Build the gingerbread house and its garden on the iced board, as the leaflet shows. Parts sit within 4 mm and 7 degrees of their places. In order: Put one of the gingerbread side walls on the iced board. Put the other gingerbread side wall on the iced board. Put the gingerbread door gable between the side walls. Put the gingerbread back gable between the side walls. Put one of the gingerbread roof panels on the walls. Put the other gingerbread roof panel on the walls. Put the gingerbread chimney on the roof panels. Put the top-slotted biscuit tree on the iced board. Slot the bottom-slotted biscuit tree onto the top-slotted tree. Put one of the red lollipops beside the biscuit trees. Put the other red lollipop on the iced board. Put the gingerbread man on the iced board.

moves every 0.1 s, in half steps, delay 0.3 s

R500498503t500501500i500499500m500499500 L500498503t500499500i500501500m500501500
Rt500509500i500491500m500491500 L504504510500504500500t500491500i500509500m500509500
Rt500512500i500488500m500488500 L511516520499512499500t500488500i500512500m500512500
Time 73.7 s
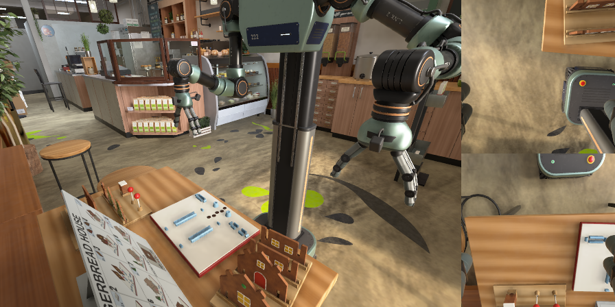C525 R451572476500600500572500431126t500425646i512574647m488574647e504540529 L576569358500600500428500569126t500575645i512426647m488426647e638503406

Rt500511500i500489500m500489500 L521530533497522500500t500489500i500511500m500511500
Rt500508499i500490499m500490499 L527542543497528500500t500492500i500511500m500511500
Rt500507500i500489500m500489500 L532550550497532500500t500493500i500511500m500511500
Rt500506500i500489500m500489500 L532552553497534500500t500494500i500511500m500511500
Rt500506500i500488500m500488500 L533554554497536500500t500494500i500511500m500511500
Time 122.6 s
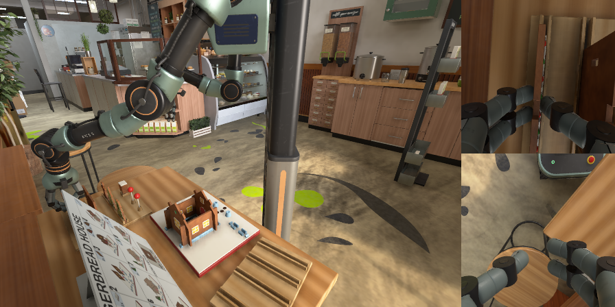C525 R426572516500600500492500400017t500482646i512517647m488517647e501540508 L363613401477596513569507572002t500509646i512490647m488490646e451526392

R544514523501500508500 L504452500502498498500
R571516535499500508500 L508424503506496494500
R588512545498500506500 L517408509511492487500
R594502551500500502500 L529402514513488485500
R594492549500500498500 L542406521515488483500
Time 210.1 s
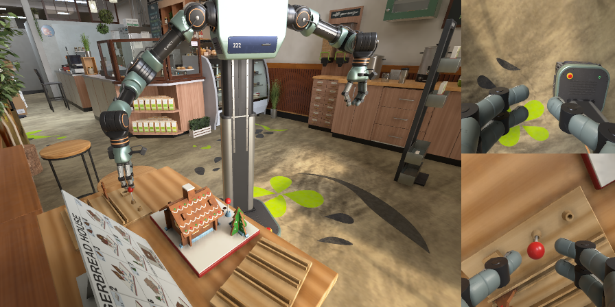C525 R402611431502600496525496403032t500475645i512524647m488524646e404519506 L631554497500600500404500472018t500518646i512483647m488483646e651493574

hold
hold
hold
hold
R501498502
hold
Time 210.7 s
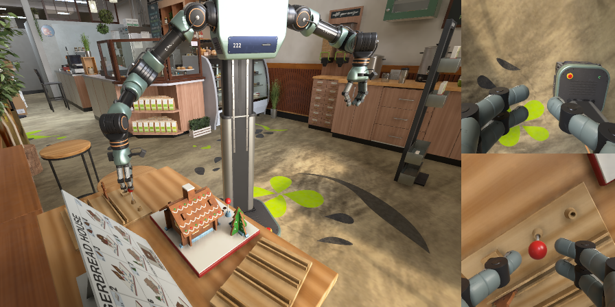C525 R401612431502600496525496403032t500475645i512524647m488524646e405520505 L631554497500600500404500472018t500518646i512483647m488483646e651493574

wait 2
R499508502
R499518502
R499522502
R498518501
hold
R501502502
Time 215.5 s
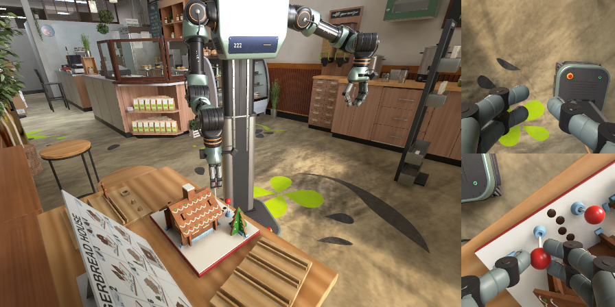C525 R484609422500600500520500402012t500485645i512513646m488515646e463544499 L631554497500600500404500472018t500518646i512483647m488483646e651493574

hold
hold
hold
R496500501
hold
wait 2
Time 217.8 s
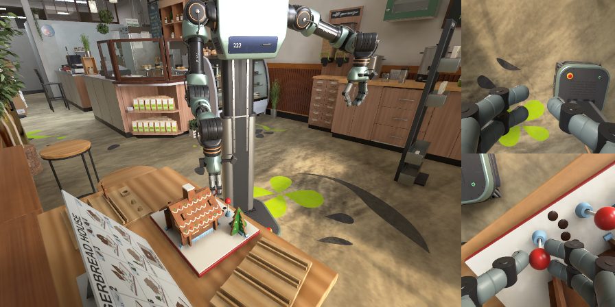C525 R483615422501600500520500402018t500481644i512515645m488517646e463544498 L631554497500600500404500472018t500518646i512483647m488483646e651493574

Ri500505501
hold
hold
R498478501t500499500i500502500m500501500
R498456501i500501500
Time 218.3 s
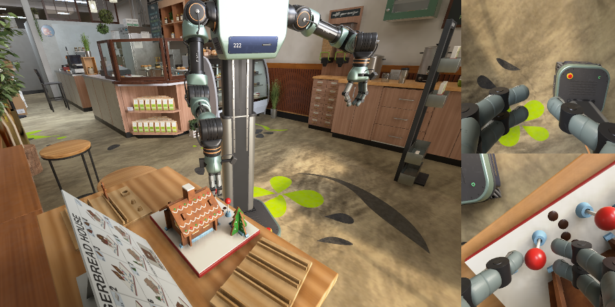C525 R483615422501600500520500402028t500477645i512522646m488522646e463544498 L631554497500600500404500472018t500518646i512483647m488483646e651493574

R498442501
R497440503
R488450505500508500500
R475466507498516501500
R445476511496522501500
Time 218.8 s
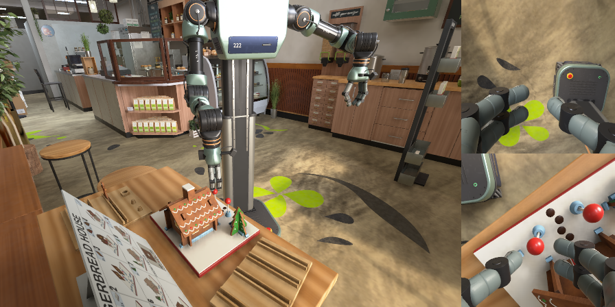C525 R483604422501600500520500402030t500476645i512523647m488523646e461544499 L631554497500600500404500472018t500518646i512483647m488483646e651493574

R418484518498526501500
R400492523498526501500
R396498522498524499500
R394502521498524499500
R392504519498524499500
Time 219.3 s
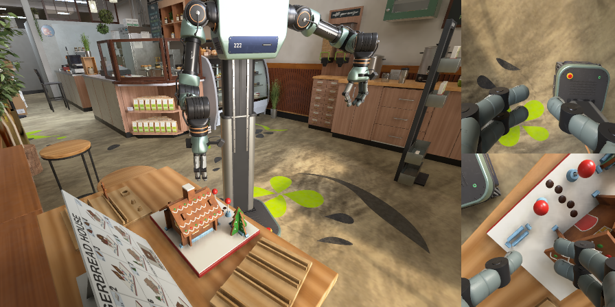C525 R467599426499600497500497400030t500476645i512523647m488523646e445543504 L631554497500600500404500472018t500518646i512483647m488483646e651493574

R395506517498522499500
R394506519499522502500
R394508519499520502500
R395508517498520499500
R396508515498522499500
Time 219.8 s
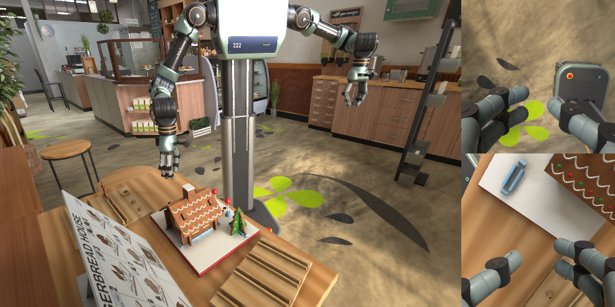C525 R439600430498600496479496402030t500476645i512523647m488523646e417532508 L631554497500600500404500472018t500518646i512483647m488483646e651493574

R394508515498522499500
R396508515498522501500
R396506515498522501500
R396506515500522500500
R397508516500520500500
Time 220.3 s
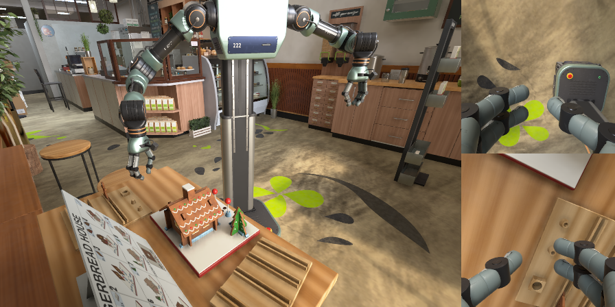C525 R411603434497600495460494409030t500476645i512523647m488523646e399515510 L631554497500600500404500472018t500518646i512483647m488483646e651493574

R397510518498522501500
R399510516498524501500
R408512515498526501500
R425514514498526501500
R451518511499520502500
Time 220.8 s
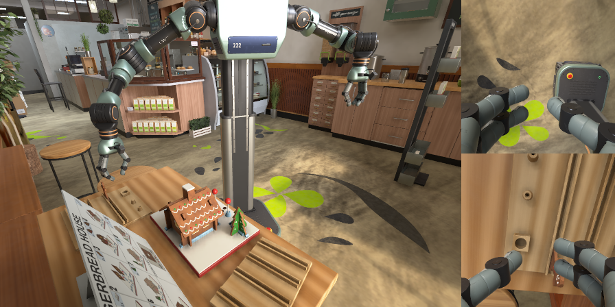C525 R383606438496600495441494419030t500476645i512523647m488523646e394506508 L631554497500600500404500472018t500518646i512483647m488483646e651493574

R480518505499512502500
hold
R499502502500502500500
hold
hold
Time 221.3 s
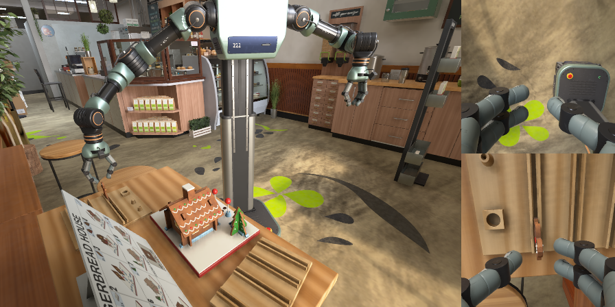C525 R371610439495600495430493429030t500476645i512523647m488523646e396509506 L631554497500600500404500472018t500518646i512483647m488483646e650493574

hold
hold
R501498502
R503496503
hold
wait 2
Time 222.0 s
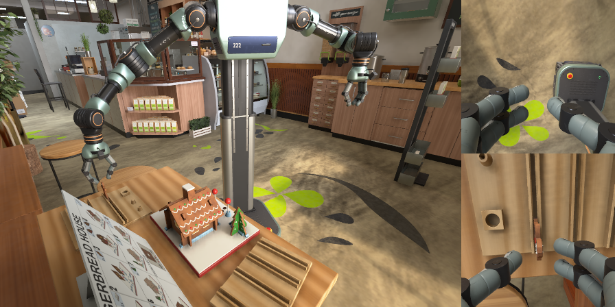C525 R371610439495600495429493430030t500476645i512523647m488523646e396510506 L631554497500600500404500472018t500518646i512483647m488483646e650493574

R498512501498500501500t500504500i500495500m500495500
R497526503
R498534501i500495500
R496532499t500499500i500499500m500499500
R498532499t500503499i500497499m500497499
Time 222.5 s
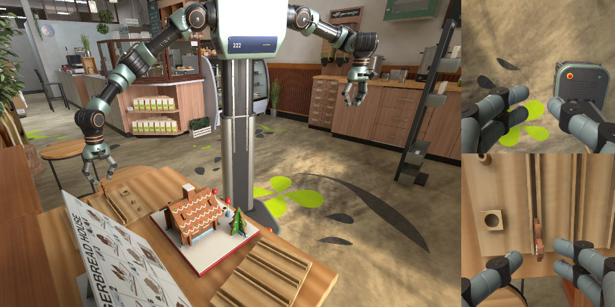C525 R371613440494600494429492430025t500478645i512520647m488520646e398512506 L631554497500600500404500472018t500518646i512483647m488483646e650493574

R498526501t500502500i500499500m500498500
R499514502i500498500
Rt500505499i500495499m500496499
Rt500501500i500500501m500500501
Rt500502500i500498500m500498500
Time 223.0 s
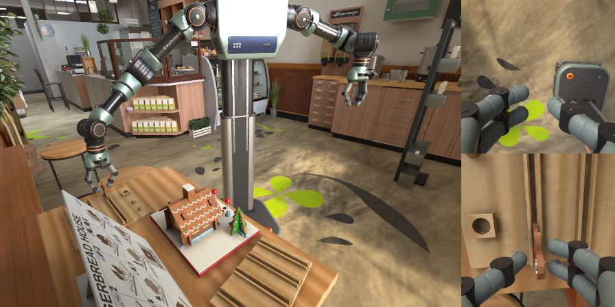C525 R371620439494600494429492430019t500481645i512517646m488517646e404518502 L631554497500600500404500472018t500518646i512483647m488483646e651493574

Rt500501501i500498501m500498501
Rt500503501i500495500m500495500
Rt500503501i500495500m500495500
Rt500504500i500495500m500495500
Rt500505500i500495500m500495500
Rt500505500i500495500m500495500
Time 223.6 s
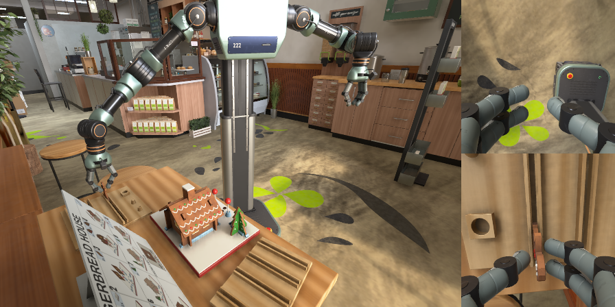C525 R371620439494600494429492430011t500485645i512513647m488513647e404518502 L631554497500600500404500472018t500518646i512483647m488483646e651493574

Rt500502500i500494500m500495500
Rt500503498i500497498m500497498
Rt500508496i500494497m500494497
Rt500514493i500491495m500492495
R500496500
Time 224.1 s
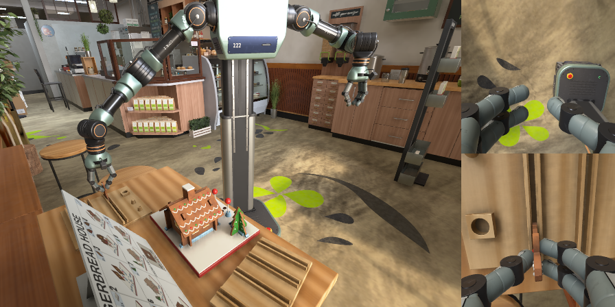C525 R371620439494600494429492430003t500488646i512508648m488508647e404518502 L631554497500600500404500472018t500518646i512483647m488483646e651493574

R500478500m500491496
R504462501500502500500i500490496
R522460502
R546470501
R573480499
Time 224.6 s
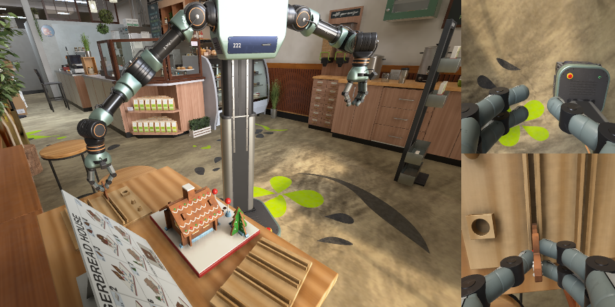C525 R371617439494600494429492430001t500489645i512507647m488508646e401515504 L631554497500600500404500472018t500518646i512483647m488483646e651493574

R593490496
R606496495500502500500
R606496495
R606496495
R604498495501502498500
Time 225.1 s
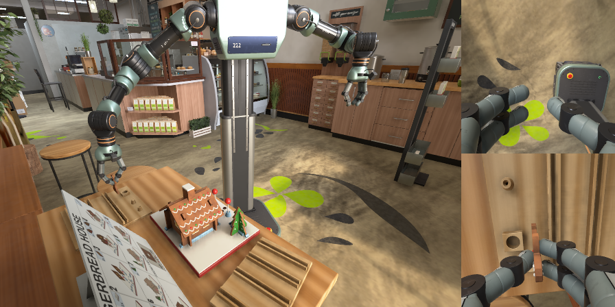C525 R388612438494600494429492430001t500489645i512507647m488508646e399514510 L631554497500600500404500472018t500518646i512483647m488483646e650494574

R606498495
R607498496
R608496494
R606496494500502500500
R607494496
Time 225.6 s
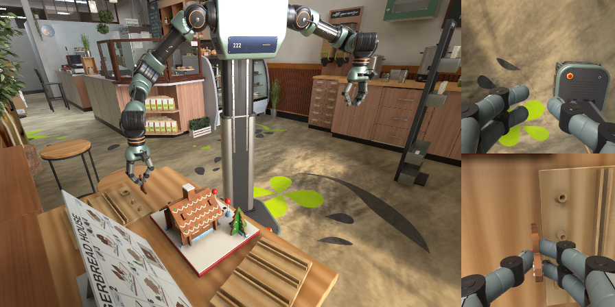C525 R416612437494600495428492431001t500489645i512507647m488508646e409526513 L631554497500600500404500472018t500518646i512483647m488483646e651493574

R607494496500502500500
R604494495
R606494495
R599496496500502500500
R587500496
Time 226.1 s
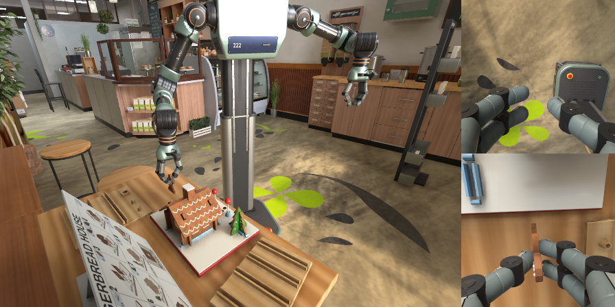C525 R445611435494600495427492432001t500489645i512507647m488508646e430540514 L631554497500600500404500472018t500518646i512483647m488483646e651493574

R559510498
R534516499
R512512501
hold
hold
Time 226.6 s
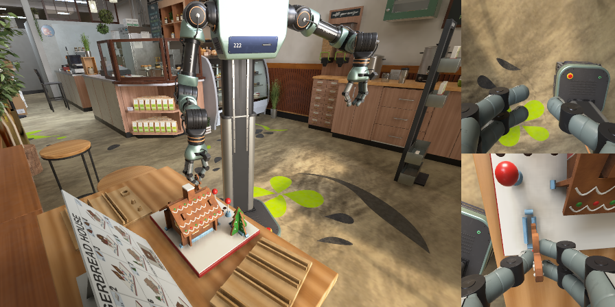C525 R467612434493600495426492433001t500489645i512507647m488508646e450546513 L631554497500600500404500472018t500518646i512483647m488483646e651493574

hold
hold
hold
R496500501
hold
hold
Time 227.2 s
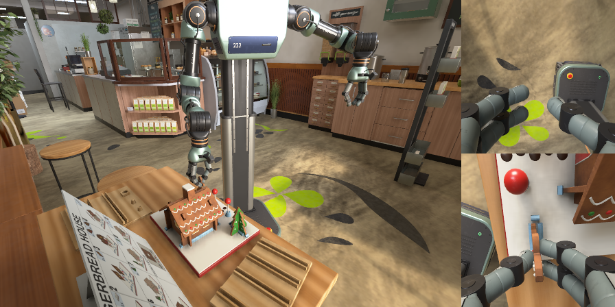C525 R468613434494600495426492433001t500489645i512507647m488508646e450546513 L631554497500600500404500472018t500518646i512483647m488483646e651493574

hold
R496500501499502498500
R494504500497504495500
R494512500
R495518503499502498500
R498520501
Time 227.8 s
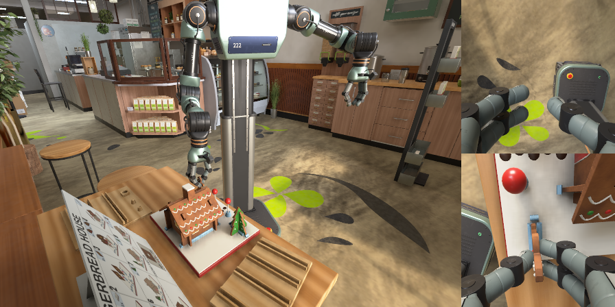C525 R467613434495600494425492434001t500489645i512507647m488508646e449546513 L631554497500600500404500472018t500518646i512483647m488483646e651493574

R499520502
hold
hold
R498498501
hold
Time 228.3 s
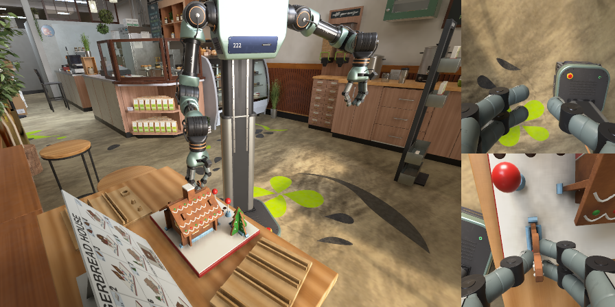C525 R467618434496600494424493435001t500489645i512507647m488508646e449546513 L631554497500600500404500472018t500518646i512483647m488483646e651493574

Rt500509496i500492496m500493497
Rt500503499i500497499m500498499
Rt500499500i500501500m500501500
Rt500498500i500502500m500502500
Rt500497500i500503500m500503500
Rt500496500i500504500m500504500
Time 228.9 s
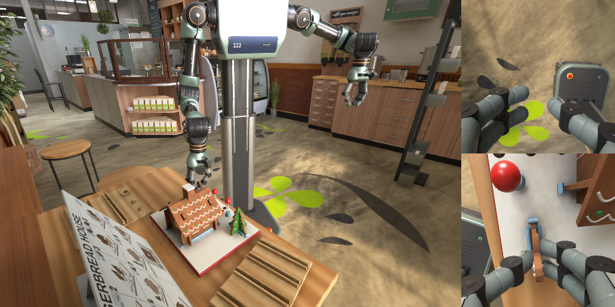C525 R467618434496600493424493435002t500489645i512508647m488508646e449546513 L631554497500600500404500472018t500518646i512483647m488483646e651493574

Rt500494500i500508500m500507500
Rt500497500
Rt500498500
Ri500502500
R499496502
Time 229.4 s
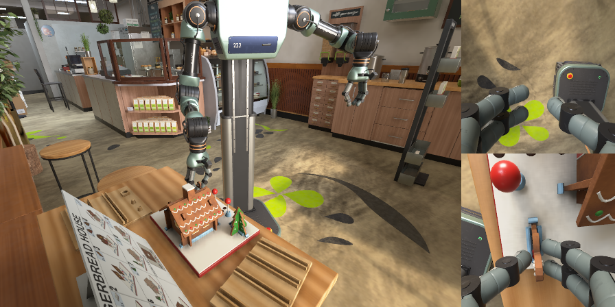C525 R467618434496600493424493435014t500483645i512514647m488514646e449546513 L631554497500600500404500472018t500518646i512483647m488483646e651493574

R499478502
R501458504
R502444509
R504438516
R513444535
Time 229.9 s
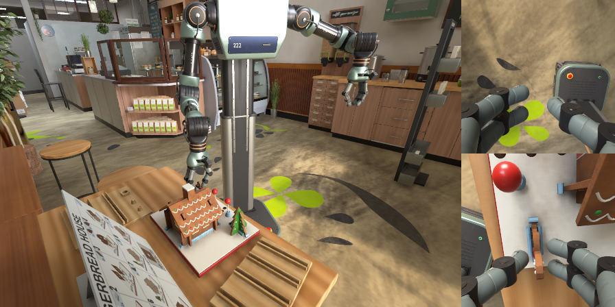C525 R467615434496600493424493435018t500482645i512517647m488517646e448546514 L631554497500600500404500472018t500518646i512483647m488483646e651493574

R522452559
R528456575
R529458577
R523464563
R514472544
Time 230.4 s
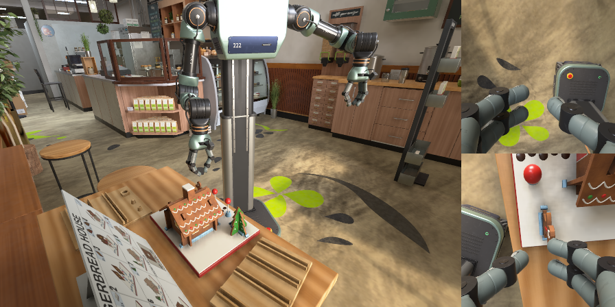C525 R471601443496600493424492435018t500482645i512517647m488517646e448546525 L631554497500600500404500472018t500518646i512483647m488483646e651493574

R506484523
R500496506
hold
hold
hold
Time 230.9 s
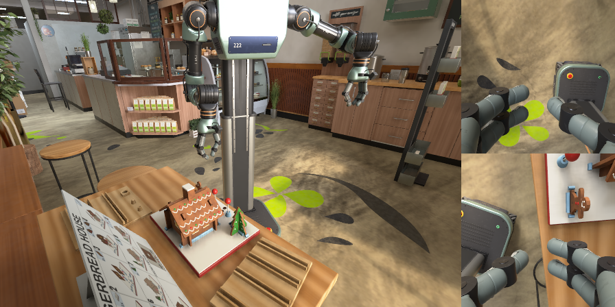C525 R476594455496600493424492435018t500482645i512517647m488517646e453546534 L631554497500600500404500472018t500518646i512483647m488483646e650494574

hold
hold
hold
hold
hold
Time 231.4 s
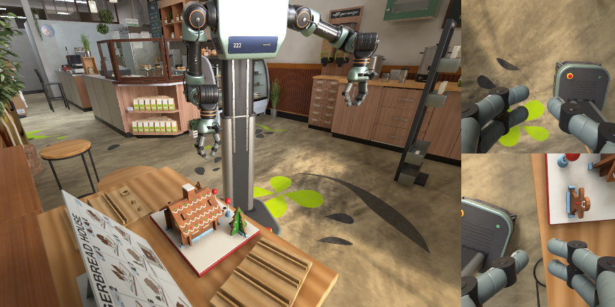C525 R476594455496600493424493435018t500482645i512517647m488517646e453546534 L631554497500600500404500472018t500518646i512483647m488483646e651493574

hold
hold
hold
hold
hold
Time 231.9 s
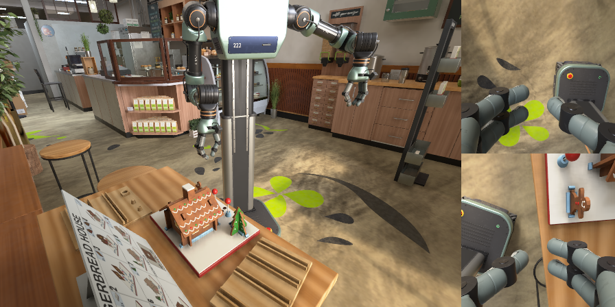C525 R476594455496600493424493435018t500482645i512517647m488517646e453546534 L631554497500600500404500472018t500518646i512483647m488483646e651493574

hold
hold
hold
hold
hold
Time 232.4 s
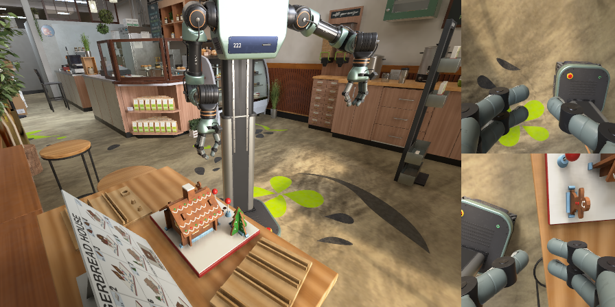C525 R476594455496600493424493435018t500482645i512517647m488517646e453546534 L631554497500600500404500472018t500518646i512483647m488483646e651493574

done
